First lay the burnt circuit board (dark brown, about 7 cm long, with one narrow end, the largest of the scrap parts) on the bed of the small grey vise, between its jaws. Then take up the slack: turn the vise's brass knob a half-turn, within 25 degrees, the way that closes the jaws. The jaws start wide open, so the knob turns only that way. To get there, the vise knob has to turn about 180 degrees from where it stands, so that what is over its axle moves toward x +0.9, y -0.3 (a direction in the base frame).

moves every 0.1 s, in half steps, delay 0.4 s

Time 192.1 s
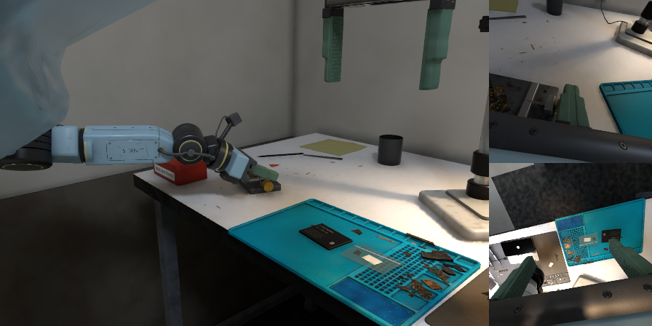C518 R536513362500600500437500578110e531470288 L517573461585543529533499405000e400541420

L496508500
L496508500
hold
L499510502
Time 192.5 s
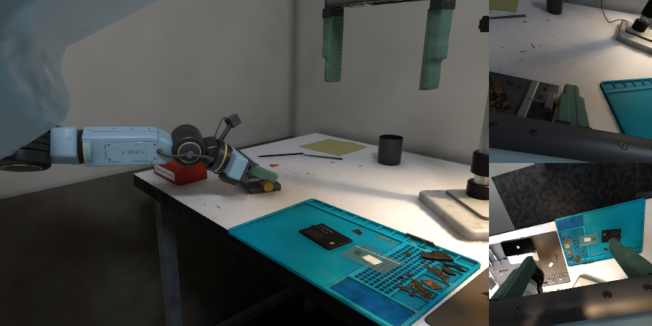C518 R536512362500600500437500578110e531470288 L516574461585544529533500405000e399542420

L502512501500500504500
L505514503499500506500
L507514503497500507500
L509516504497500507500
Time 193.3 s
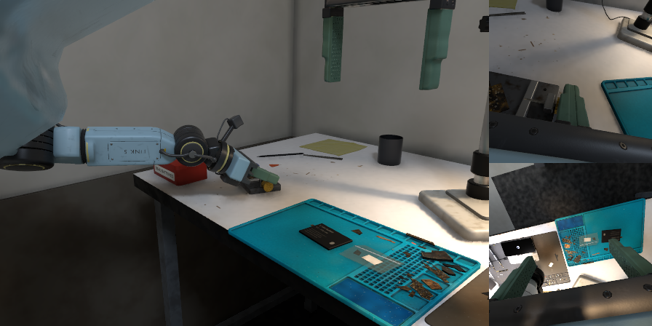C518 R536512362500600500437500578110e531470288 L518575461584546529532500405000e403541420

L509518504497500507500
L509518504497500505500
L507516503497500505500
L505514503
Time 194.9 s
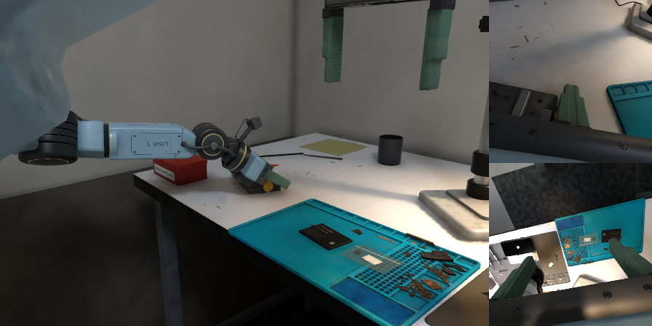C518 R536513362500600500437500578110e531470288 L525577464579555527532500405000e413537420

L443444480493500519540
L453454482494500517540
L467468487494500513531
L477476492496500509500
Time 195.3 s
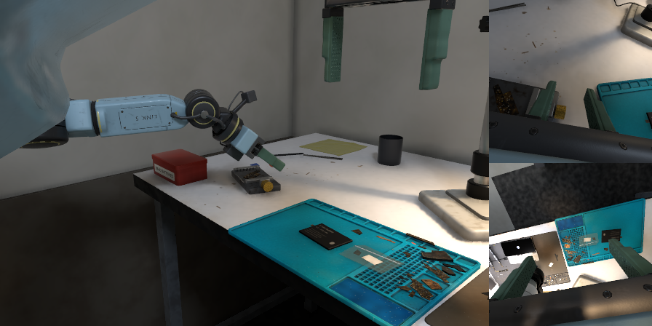C518 R535512362500600500437500578110e531470288 L515562461571565525533500406058e403528425

L488488497
hold
hold
L500502500
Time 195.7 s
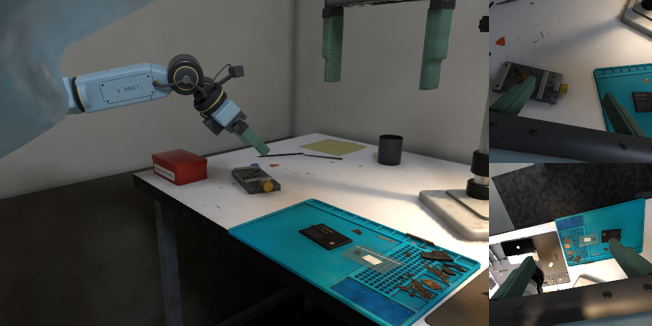C518 R536513362500600500437500578110e531470288 L505553457563574522533500406110e398523427

hold
hold
hold
hold
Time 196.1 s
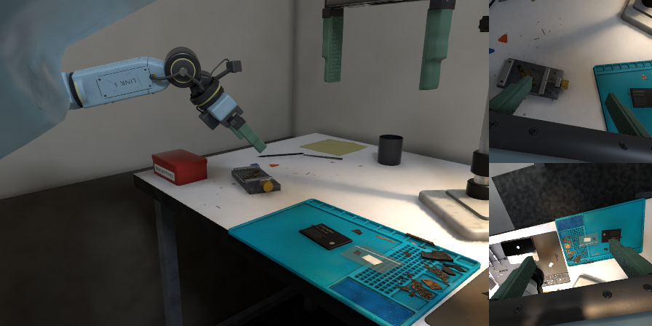C518 R536513362500600500437500578110e531470288 L504552457563575522533500406110e398523427

hold
hold
hold
hold
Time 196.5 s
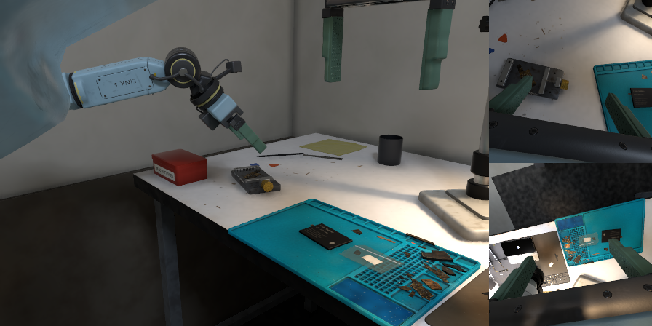C518 R536513362500600500437500578110e531470288 L504552457563575522533500406110e398523427

hold
hold
hold
hold
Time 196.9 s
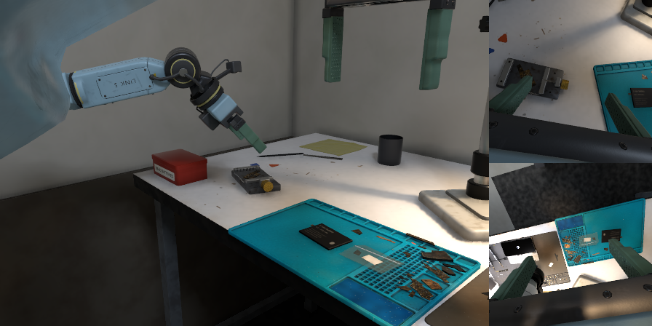C518 R536513362500600500437500578110e531470288 L504552457563575522533500406110e398523427

hold
hold
hold
hold
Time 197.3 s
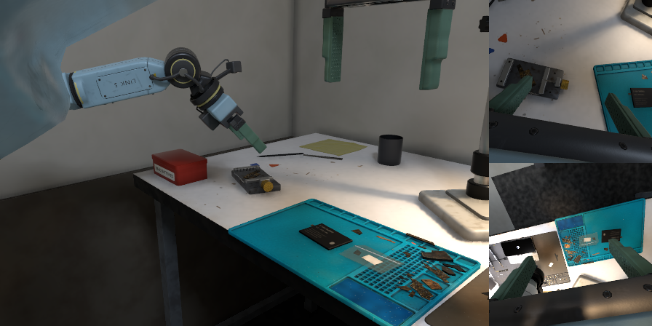C518 R536513362500600500437500578110e531470288 L504552457563575522533500406110e398523427

hold
hold
hold
hold
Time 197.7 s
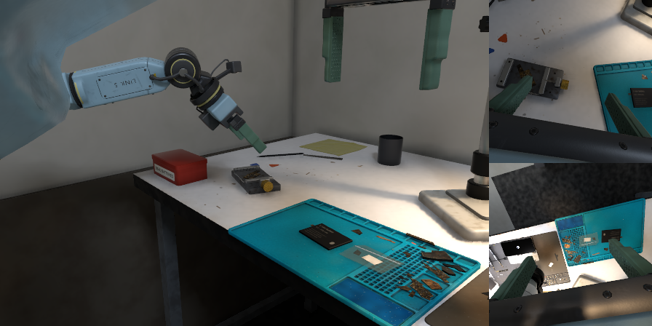C518 R536513362500600500437500578110e531470288 L504552457563575522533500406110e398523427

done
